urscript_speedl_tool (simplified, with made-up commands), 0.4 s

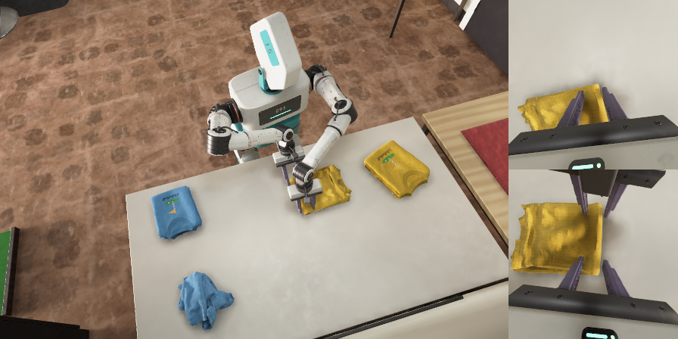R 89 1313 667, 17 91 -38, -97 9 -24, 46. L 134 1314 535, 11 98 -15, -97 7 -22, 45. Base. Camera 1344, -6 87 49, 100 7 0

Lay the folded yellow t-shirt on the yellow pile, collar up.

right: speedl(in_tool([0.000, 0.000, 0.014, 0.00, 0.00, 0.00]), a=5)
right: rq_move(163)
left: speedl(in_tool([0.000, 0.002, 0.009, 0.00, 0.00, 0.00]), a=5)
left: rq_move(165)
set_base([0.000, 0.000, 0.000])
